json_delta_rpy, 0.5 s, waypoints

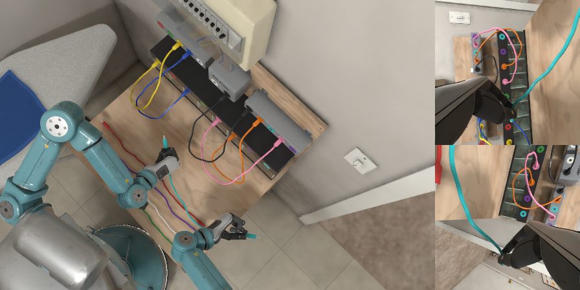R 510 -275 130, 32 -75 -57, 90 43 -5, 0, tips 15 38 125, 17 53 126, 6 44 67. L 521 82 149, 43 61 -67, -87 47 -13, 0, tips 15 -38 125, 17 -54 126, 7 -45 63. Base. Camera 419 -250 1486, 17 17 -97, 71 -71 0

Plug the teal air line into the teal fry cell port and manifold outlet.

{"right": {"position": {"x": 5.9, "y": 44.1, "z": 28.7}, "rotation": {"roll": -3.3, "pitch": 4.1, "yaw": 20.9}, "grip": 0.01, "thumb": {"thumb_x": 0.6, "thumb_y": 10.2, "thumb_z": -3.1}, "index": {"index_x": 1.3, "index_y": -9.6, "index_z": -2.9}, "middle": {"middle_x": 0.0, "middle_y": 0.0, "middle_z": -0.2}}, "left": {"position": {"x": 19.5, "y": -83.4, "z": 76.2}, "rotation": {"roll": -4.8, "pitch": -4.2, "yaw": -20.5}, "thumb": {"thumb_x": 1.1, "thumb_y": -14.3, "thumb_z": -5.0}, "index": {"index_x": 1.8, "index_y": 16.4, "index_z": -6.2}, "middle": {"middle_x": 0.0, "middle_y": 0.0, "middle_z": 0.4}}, "base": {"forward": 0.0, "left": 0.2, "turn_left": 0.0}}
